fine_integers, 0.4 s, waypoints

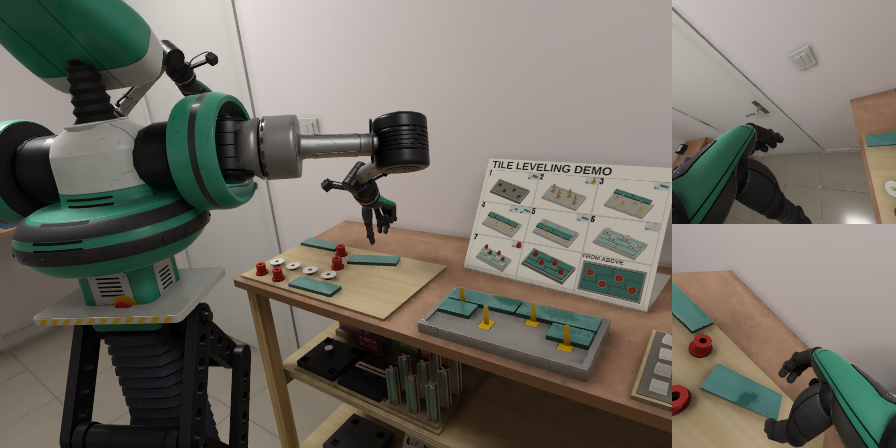R 477 -393 953, 3 0 -100, 95 -31 3, 56, tips 15 11 124, 24 83 125, 6 83 125, -10 40 67, -21 39 60. L 548 60 1295, 0 0 -100, -100 0 0, 96, tips 15 12 123, 21 -106 124, 4 -106 125, -13 -107 122, -28 -104 102. Base. Camera -705 -555 1412, 92 21 -33, 18 -97 -13
47745,-39337,95264,25309,18310,431,5649,1482,1117,12413,2369,8266,12520,628,8266,12499,-970,4011,6653,-2132,3914,5994,54791,6036,129460,22211,-22216,-5,9600,1509,1198,12309,2107,-10567,12423,400,-10621,12529,-1252,-10689,12155,-2811,-10439,10221,0,0,0

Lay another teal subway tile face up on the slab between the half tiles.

50150,-36968,92516,24320,19675,573,5665,1494,1085,12415,2367,8285,12521,626,8261,12469,-972,4012,6659,-2113,3915,6004,54811,6045,129473,22201,-22211,-4,9600,1509,1198,12309,2107,-10567,12423,400,-10621,12529,-1252,-10689,12155,-2811,-10439,10221,19,6,3
